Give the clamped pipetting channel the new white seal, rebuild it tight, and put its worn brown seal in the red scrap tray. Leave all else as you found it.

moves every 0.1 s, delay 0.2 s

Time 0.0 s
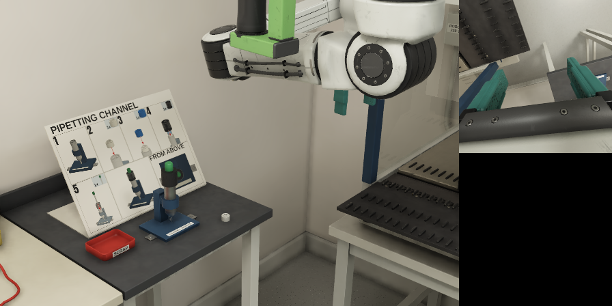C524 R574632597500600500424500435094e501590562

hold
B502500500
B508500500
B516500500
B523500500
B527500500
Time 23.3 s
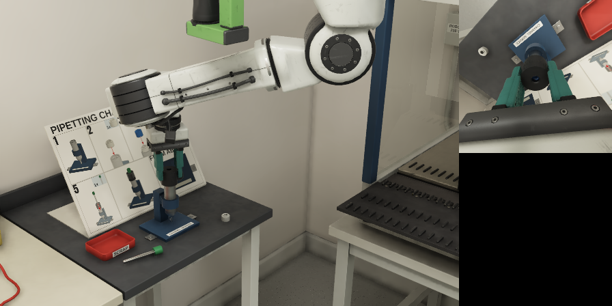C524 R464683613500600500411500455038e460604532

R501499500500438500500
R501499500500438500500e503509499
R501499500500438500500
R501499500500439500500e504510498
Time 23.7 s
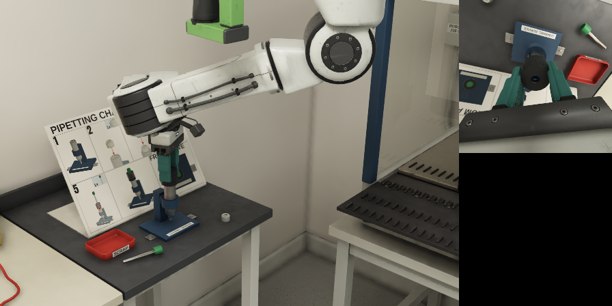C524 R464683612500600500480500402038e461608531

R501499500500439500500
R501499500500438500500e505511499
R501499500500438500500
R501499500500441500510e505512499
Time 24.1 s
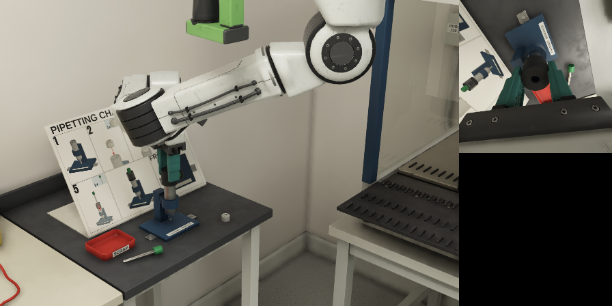C524 R464683612500600500563500422038e463612530

R501499500500454500500
R500499500500470500500
R500499500500486500500
R500499500500495500500
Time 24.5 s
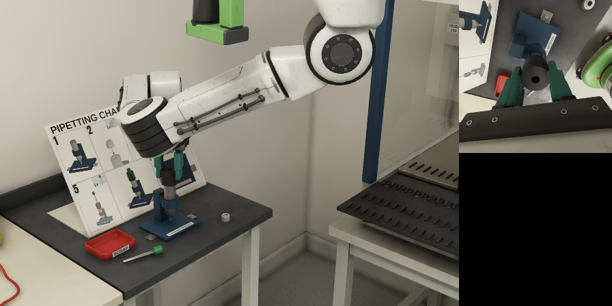C524 R464683612500600500599500486038e465617530

hold
hold
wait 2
R501500500500525500500e496492500
R501500500500550500500
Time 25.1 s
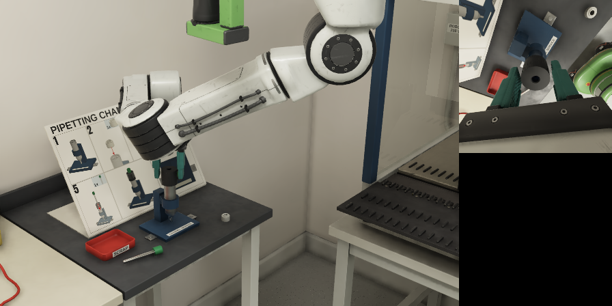C524 R464683612500600500600500494048e466618530

R500499500500561500500e493485501
R500500500500561500500
R500499500500562500500e494486502
R500500500500562499500
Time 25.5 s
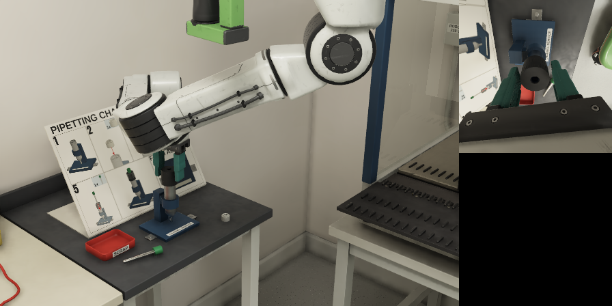C524 R464683612500600500581500441048e464614530

R500499500500562500500e495487503
R500500500500561500500
R501499500500561500500e496488503
R500500500500562500500
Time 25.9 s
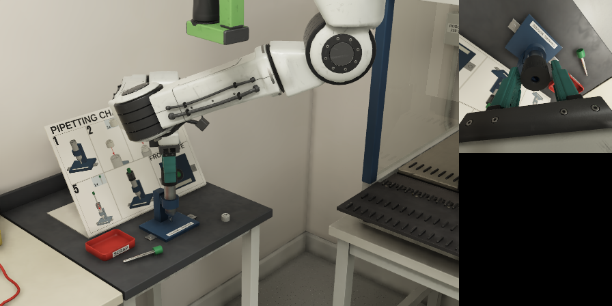C524 R464683612500600500505500400048e462609531

R500499500500562500500
R500500500500562500500e497490503
R500499500500561500500
R500499500500561500500e497489503
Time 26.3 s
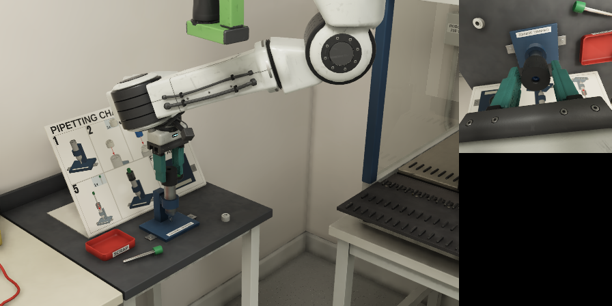C524 R464683612500600500426500433048e460605532

R500499499500562500500
R500500499500562500500
R500500500500562500500e499493503
R500500500500562501500
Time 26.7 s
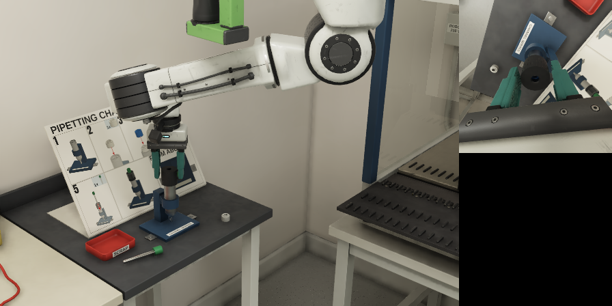C524 R464683612500600500401500516048e459601533

R501500500500561501500e498491503
R501500500500561500500
R500499500500562500500
R500499500500559500483e499494502
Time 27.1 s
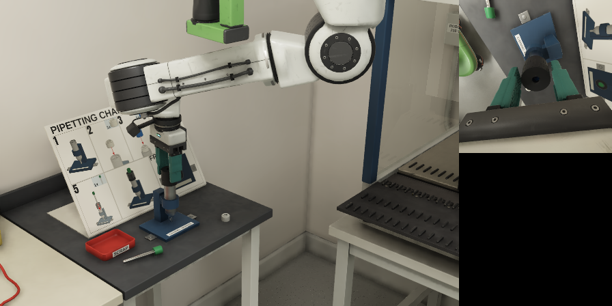C524 R464683612500600500450500587048e459598534

R500499500500546500500
R500499500500530500500
R500500499500514500500
R500500500500505500500
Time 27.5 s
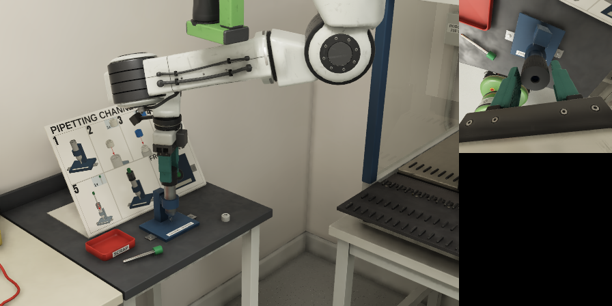C524 R464683613500600500528500596048e458596535

hold
hold
hold
R500500500500500500490
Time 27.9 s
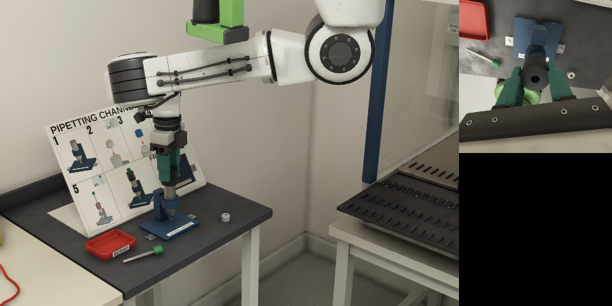C524 R464683612500600500540500592039e458596535

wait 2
R500500500500475500500e500500500
R500500500500450500500
R500500500500439500500e501505498
R500500500500439500500
R500500500500438500500e501505498
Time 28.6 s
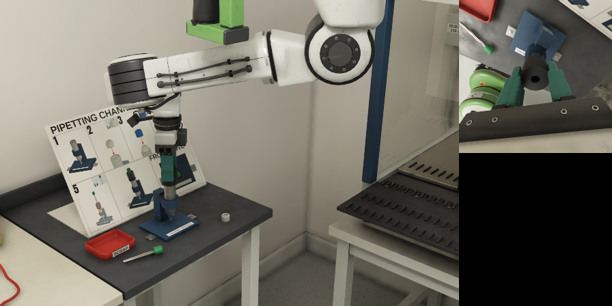C524 R464683612500600500496500600039e458597535

R500500500500438500500
R500500500500438500500e501505498
R500500500500438500500
R500500500500438500500
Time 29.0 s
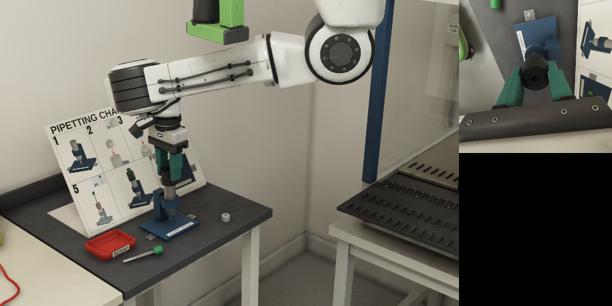C524 R464682612500600500420500560039e459599534

R500500500500438500500e502508497
R500500500500438500500
R500500500500439500500e502507497
R500500500500439500500
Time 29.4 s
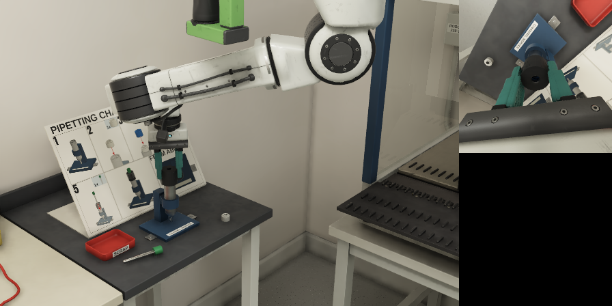C524 R464682612500600500403500475039e460602533

R500500500500438500500e503509497
R500500500500438500500
R501500500500438500500e503510497
R501500500500438500500
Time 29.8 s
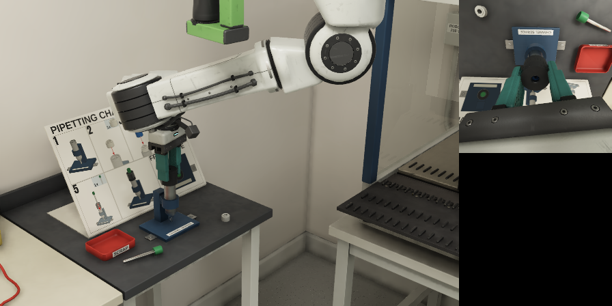C524 R464682612500600500458500409039e461606532

R501500500500438500500e504510498
R500500500500438500500
R500500500500439500500
R500500500500439500500e505512498
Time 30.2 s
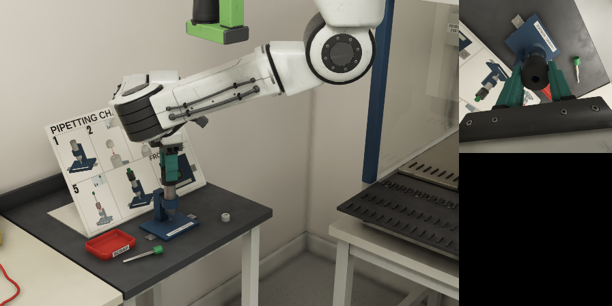C524 R464682612500600500545500411039e462610531

R500500500500441500510
R500500500500454500500
R500500500500470500500
R500500500500485500500
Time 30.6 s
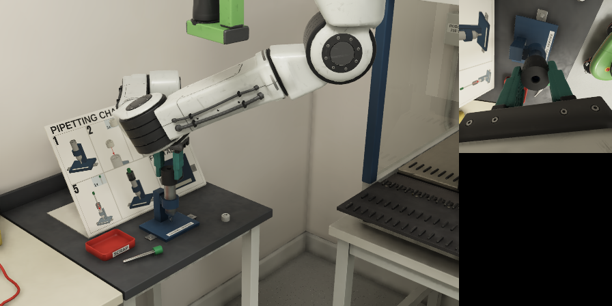C524 R464682612500600500597500474039e465616530

hold
hold
hold
hold
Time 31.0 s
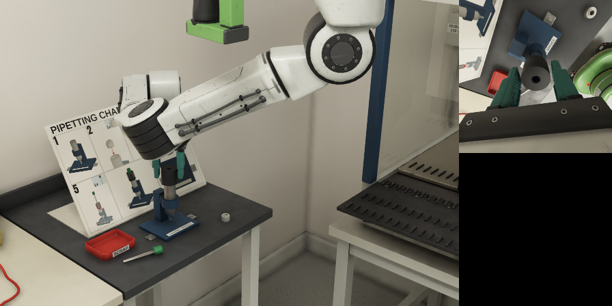C524 R464682612500600500600500493049e466618530

R501499500500525500500e495491501
R501499500500549500500
R500499500500560500500e493484502
R500500500500561500500
R500500500500562500500e494486502
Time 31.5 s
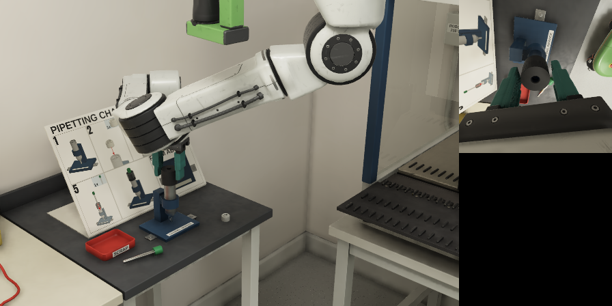C524 R464682612500600500587500451049e464615530

R500500500500562500500
R500499500500562500500e495488502
R501499500500562500500
R501500500500562500500e496488503
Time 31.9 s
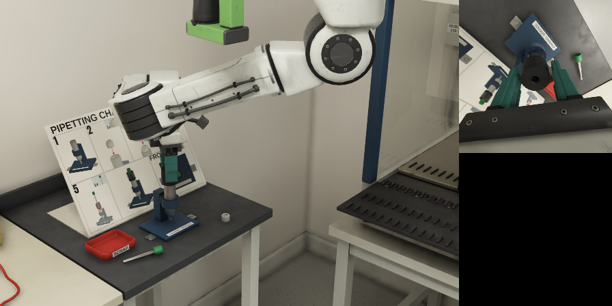C524 R464682612500600500516500401049e462610531

R501500500500561500500
R499499500500561500500
R500499499500562500500e497489503
R500500500500562500500
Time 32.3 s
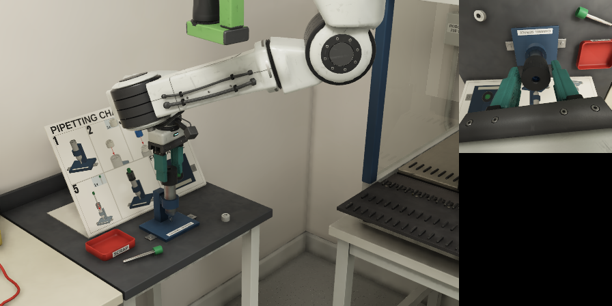C524 R464682613500600500434500425049e460605532

R500500500500562500500
R500500500500561500500e498492503
R500499500500561500500
R500499500500562500500
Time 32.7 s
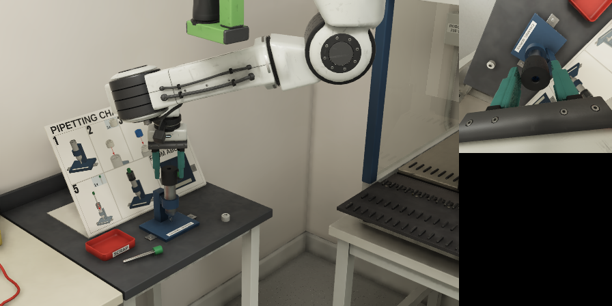C524 R464682612500600500400500505049e460602533

R501500499500562500500e499494502
R501500500500562500500
R500499500500562501500e498491502
R500500500500561500500
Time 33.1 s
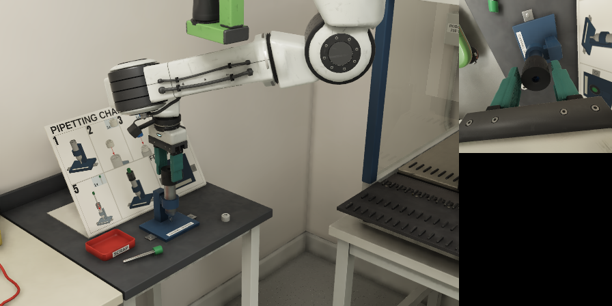C524 R464682612500600500441500581049e459599534

R500499500500559500482e499494502
R500499500500546500500
R500499500500530500500
R500500499500514500500
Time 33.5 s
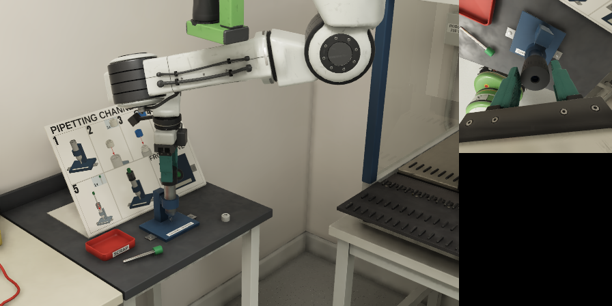C524 R464682613500600500522500598049e458596535

R500500500
hold
hold
R500500500500500500490
hold
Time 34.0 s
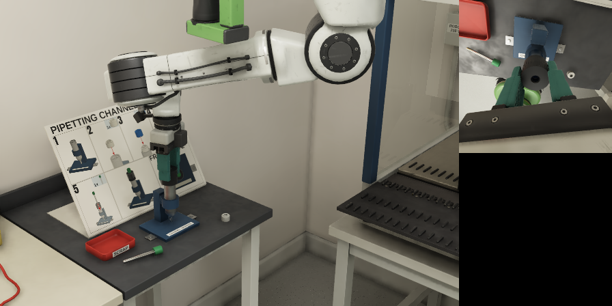C524 R464682612500600500540500592038e458596535

hold
R500500500500475500500e500500499
R500500500500451500500
R500500500500440500500e501506498
R500500500500439500500
R500500500500438500500e501505498
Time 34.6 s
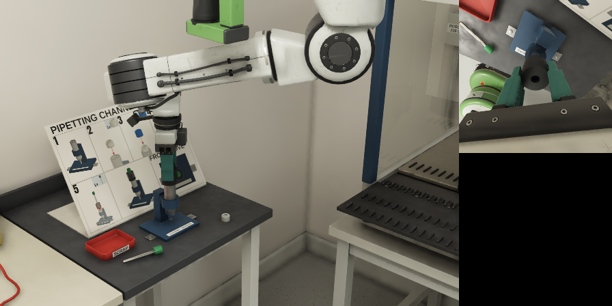C524 R464682612500600500496500600038e458596535

R500500500500438500500
R500500500500438500500e501505498
R500500500500438500500
R500500500500438500500e501506498
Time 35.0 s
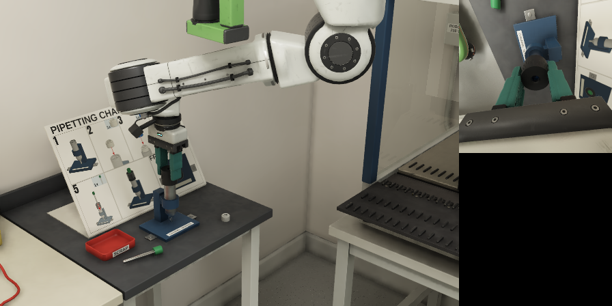C524 R464682612500600500420500560038e459599534

R500500500500438500500
R500500500500438500500
R500500500500438500500e502508497
R500500500500439500500
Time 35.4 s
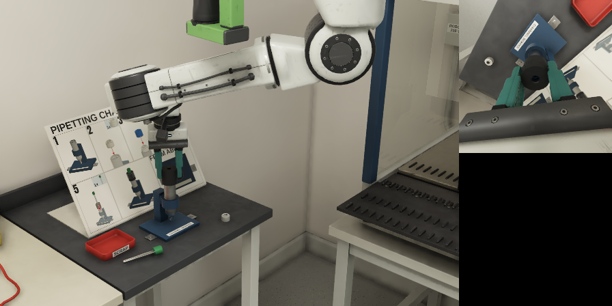C524 R464682613500600500403500475038e459602533

R500500500500439500500e503509498
R501500500500438500500
R501500500500438500500e503509498
R501500500500438500500
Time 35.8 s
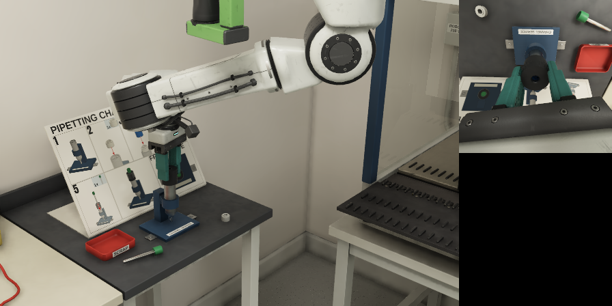C524 R464682612500600500458500409038e461605532

R501500500500438500500e504510498
R500500500500438500500
R500500500500439500500e505512499
R500500500500439500500
